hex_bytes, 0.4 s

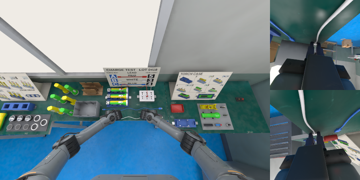R 224 969 117, 71 70 1, -1 0 100, 15. L -283 969 111, -71 71 -1, 2 0 -100, 11. Base. Head 0 69. Camera 1787, 0 93 36, 100 0 0

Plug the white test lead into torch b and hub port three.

77C8207578018B38FAFFF77F7DF7458058AC70DFF8800800800800800
